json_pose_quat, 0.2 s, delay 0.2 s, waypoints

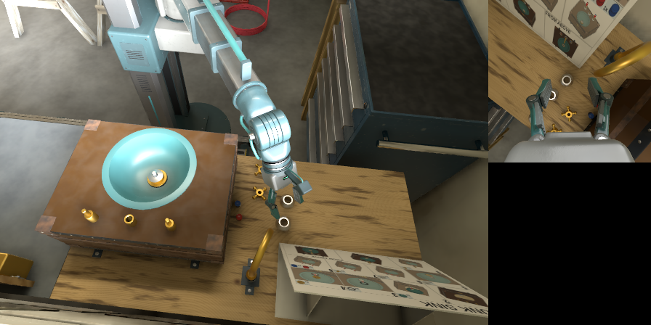R 465 -706 159, 32 -38 -87, -76 -65 1, 64. Camera 362 -970 823, -3 49 -87, 99 11 3
{"arm": {"position": [0.465, -0.706, 0.159], "rotation": [0.111, 0.877, -0.406, 0.233], "gripper": 0.064}}

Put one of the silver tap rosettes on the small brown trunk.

{"arm": {"position": [0.480, -0.707, 0.074], "rotation": [0.109, 0.879, -0.400, 0.235], "gripper": 0.063}}
